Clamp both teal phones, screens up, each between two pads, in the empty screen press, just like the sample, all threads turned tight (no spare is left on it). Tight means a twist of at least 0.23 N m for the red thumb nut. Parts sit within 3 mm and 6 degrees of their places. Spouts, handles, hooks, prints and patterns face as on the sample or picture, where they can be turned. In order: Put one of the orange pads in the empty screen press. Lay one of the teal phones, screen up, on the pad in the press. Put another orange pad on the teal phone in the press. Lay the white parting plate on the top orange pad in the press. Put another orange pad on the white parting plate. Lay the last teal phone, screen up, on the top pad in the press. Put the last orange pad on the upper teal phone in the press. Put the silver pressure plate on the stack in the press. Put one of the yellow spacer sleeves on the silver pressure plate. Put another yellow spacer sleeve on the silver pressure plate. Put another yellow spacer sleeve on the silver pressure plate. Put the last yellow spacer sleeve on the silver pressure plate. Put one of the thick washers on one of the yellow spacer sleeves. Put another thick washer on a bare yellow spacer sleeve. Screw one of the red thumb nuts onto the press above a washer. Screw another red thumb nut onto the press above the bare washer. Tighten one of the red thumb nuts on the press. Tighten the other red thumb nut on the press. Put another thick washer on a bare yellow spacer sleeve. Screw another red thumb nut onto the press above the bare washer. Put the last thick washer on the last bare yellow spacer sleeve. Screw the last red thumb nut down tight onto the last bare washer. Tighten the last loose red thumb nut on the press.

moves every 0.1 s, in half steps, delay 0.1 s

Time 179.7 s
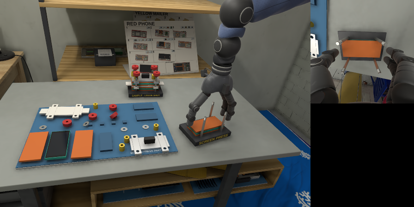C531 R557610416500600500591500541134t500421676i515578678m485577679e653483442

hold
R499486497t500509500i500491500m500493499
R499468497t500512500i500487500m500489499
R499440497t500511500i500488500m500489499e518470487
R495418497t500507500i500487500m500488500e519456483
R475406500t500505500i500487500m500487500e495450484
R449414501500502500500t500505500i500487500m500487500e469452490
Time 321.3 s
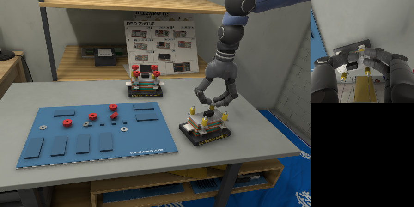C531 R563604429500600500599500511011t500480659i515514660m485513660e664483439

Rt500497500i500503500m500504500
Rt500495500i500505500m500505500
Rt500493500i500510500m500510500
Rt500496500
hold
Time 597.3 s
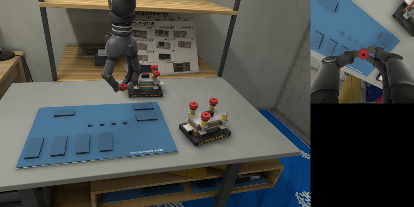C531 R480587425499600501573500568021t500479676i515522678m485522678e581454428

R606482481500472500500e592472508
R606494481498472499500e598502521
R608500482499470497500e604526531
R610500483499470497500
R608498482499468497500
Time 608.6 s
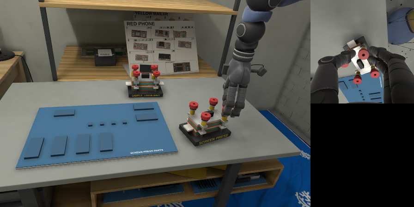C531 R570597414500600500500500400036t500470677i515528678m485529678e669474434

R497498496500402500500
R497496496500402500500e504498497
R497496496500402500500
R497496496502402501500e502498497
R498498495501402498500
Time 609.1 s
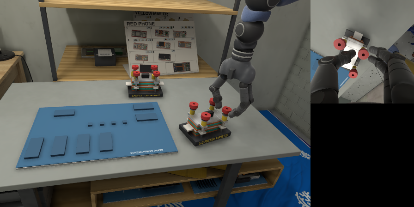C531 R570597414500600500578500437036t500470677i515528678m485529678e668473434

R498498495501404498500
R498498495500404500500e505504498
R498498495500402500500
R499496493500402500500e505500498
R499496493500402500500
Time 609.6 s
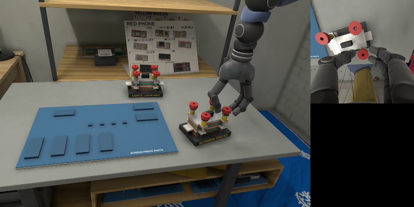C531 R569598413500600500598500521036t500470677i515528678m485529678e667472434

R500496496500404500500e508502498
R502498497500402500500
R502498497501402498500e505500498
R503498495503402499500
R500496496500414500500e508500498
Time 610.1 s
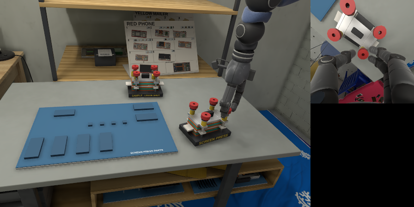C531 R570598413500600500546500589036t500470677i515528678m485529678e667471433

R500496496500436500500
R501496498500462500500
R501498498500482500500
R499498497500496500500
hold
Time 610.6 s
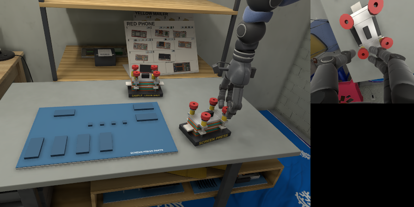C531 R570597413500600500506500600036t500470677i515528678m485529678e668471433

hold
Rt500506500i500496501m500494500
hold
R500496500500502500500t500506500i500495500m500494500
R500496500500504500500t500506500i500494500m500494500
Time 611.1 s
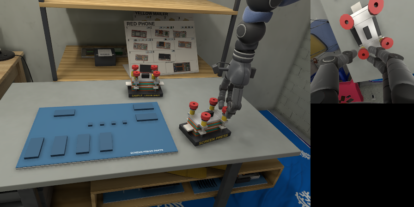C531 R570597412500600500506500600027t500475677i515525679m485524679e667471433

R499498497500504500500t500506500i500494500m500494500
R499498497500506500500t500500499i500494500m500499500
R499498497500516500500t500504498i500497498m500496498
R499498497500532500500t500510496i500494497m500492497
R497498496500558500500t500515495i500491496m500489496e501502498
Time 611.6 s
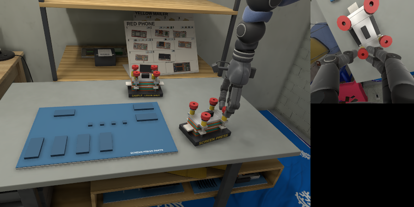C531 R570597413500600500516500599021t500477677i515520678m485521678e668471433

R497496498500584500500t500512496i500493497m500491497
R497496498502596501500t500512496i500491497m500491497e503504499
R497498501502598501500t500514495i500490497m500489496
R497496501500598500500t500515494i500489496m500488496e506504501
R497496501500598500500
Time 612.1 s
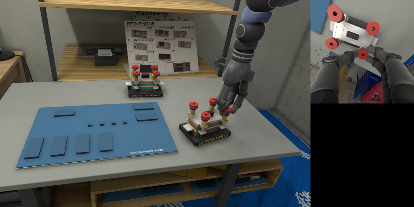C531 R570598413500600500581500559019t500479676i515520678m485520678e667471433

R499496502500598500500e504508500
R499496502500598500500
R499496502502600501500e512508500
R502496501502598501500
R502496501502598501500e512506500
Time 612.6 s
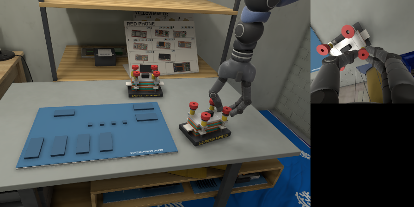C531 R570598414500600500597500474019t500479676i515520678m485520678e667472434

R502496501499600502500
R502496501500598500500e512506500
R502496501500598500500
R503496499500598500500e510506499
R503496499500598500500
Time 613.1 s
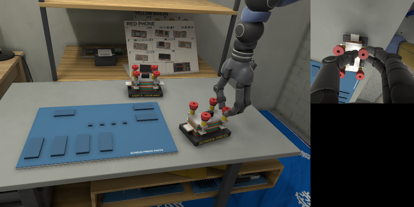C531 R570598414500600500540500408019t500479676i515520678m485520678e668473434

R503496499502598501500e510506499
R504496497502600501500
R504496497500600500500e513508498
R504498497500598500500
R502496497500598500500e510506499
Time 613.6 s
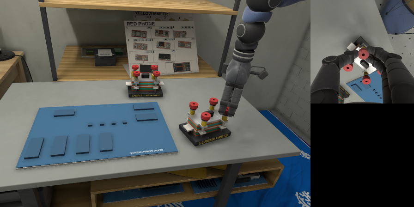C531 R571598414500600500454500411018t500479676i515520678m485520678e669474434

R502496497500598500500
R502496497500600500500e507506499
R503496495500600500500
R500496496500598500500e507504499
R500498496500598500500
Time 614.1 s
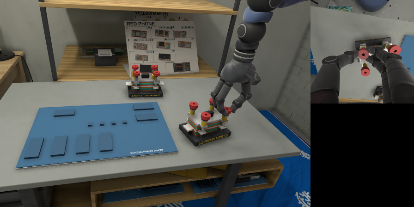C531 R571598413500600500402500481018t500479676i515520678m485520678e670475434

R500496496500598500500e503506499
R498496495500598500500
R498498495500588500500e504504500
R499496497500564500500
R499496497500538500500
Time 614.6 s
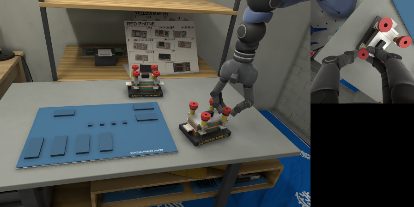C531 R571598413500600500420500560018t500479676i515520678m485520678e670476434

R499496497500518500500
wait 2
Rt500511496i500491497m500490496
Rt500504499i500496499m500496499
R499496497500498500500t500499500i500501500m500501500
R501498498500494500500t500498500i500502500m500502500
R501498498500482500500t500497500i500503500m500503500
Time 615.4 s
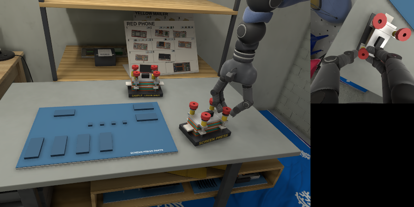C531 R571598413500600500427500569021t500478677i515521678m485521678e670476434

R501498498502464501500t500496500i500504500m500504500e505500496
R501498498503438499500t500494500i500506500m500507500
R501496498501416498500m500505500
R500496500500404500500i500503500e509502496
R500496500500404500500
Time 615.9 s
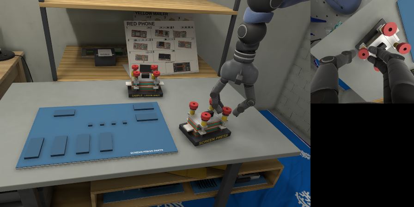C531 R571598413500600500405500532034t500471677i515527678m485528678e670476434

R500496500501404498500
R498498499501402498500e502506501
R497498501500400500500e504500497
R498498499500402500500
R498496499501404498500
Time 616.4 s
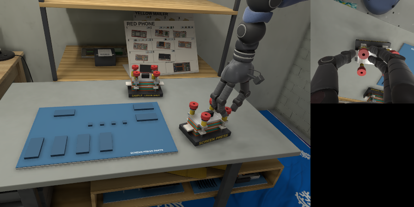C531 R571598414500600500415500447036t500470677i515528678m485528678e670475434

R498498499501402498500e503500499
R497498498500402500500
R497496498500402500500e505500498
R497496496500404500500
R497496496503402499500e503496499
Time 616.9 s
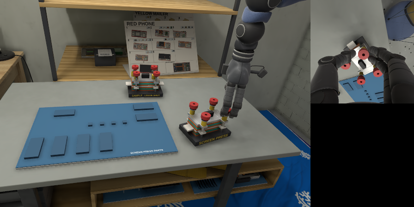C531 R570598414500600500488500401036t500470677i515528678m485528678e669474434

R497498496503402499500
R497496498500402500500e504500497
R497498496500404500500
R497498496500404500500e501500498
R498498495501402498500
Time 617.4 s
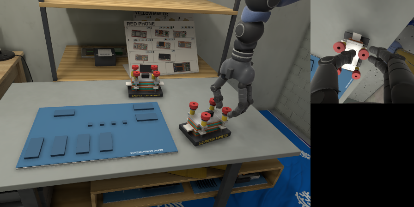C531 R570598414500600500569500428036t500470677i515528678m485528678e668473434

R497496494501402498500
R497498494500402500500e505502498
R498498495500402500500
R500496496500402500500e504500497
R501496494500404500500
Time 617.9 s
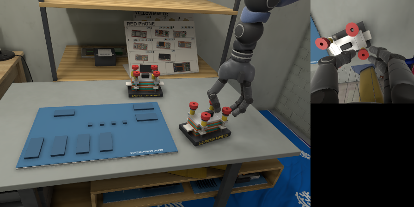C531 R569598413500600500600500508036t500470677i515528678m485528678e667472434

R501498494500402500500e508500498
R500498496502402501500
R500496496503402499500
R503496495501402498500e505502498
R502498497501414498500
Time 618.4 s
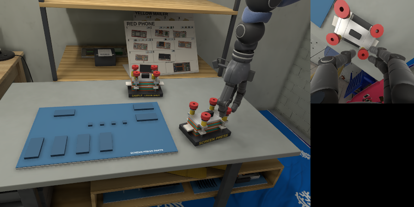C531 R570598413500600500556500583036t500470677i515528678m485528678e667471434

R501496498500436500500
R501498498500460500500e508504498
hold
R499498497500496500500
hold
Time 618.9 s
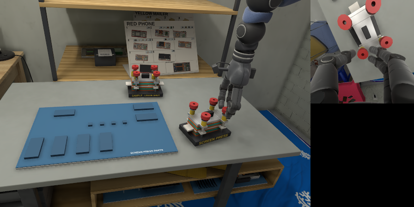C531 R570598413500600500509500600036t500470677i515528678m485528678e667470433

hold
R500496496t500505500i500495500m500494500
hold
R499496497500502500500t500505500i500495500m500494500
R499498497t500505500i500495500m500494500
R499498497500504500500t500505500i500495500m500494500
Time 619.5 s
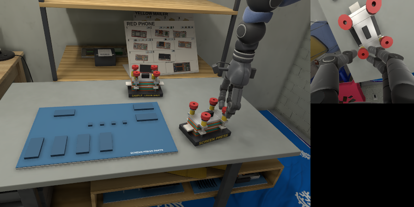C531 R570598413500600500510500600026t500475677i515524678m485523678e668471433

R499498497500508500500t500501500i500499500m500494500
R499498497500516500500t500505498i500496498m500495498
R497498496500530500500t500511496i500492497m500492496
R497498496500558500500t500513495i500490497m500491496e502504501
R497496498500584500500t500510496i500493498m500492497
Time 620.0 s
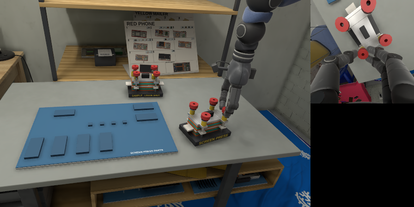C531 R570598413500600500522500597020t500478677i515521678m485520678e668471433

R497496498500596500500t500511496i500492498m500491497e503506502
R498496499500598500500t500512495i500491497m500490496
R497496501502600501500t500513495i500490497m500489496e507506499
R497496501502600501500
R498496499500598500500e509506500
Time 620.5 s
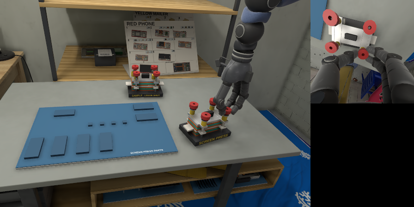C531 R570598413500600500587500549019t500478676i515520678m485520678e667472434

R499496502499598502500m500489496
R499496502500598500500e509506500
R500496500500600500500
R500496500500598500500e507506499
R502496501502598501500
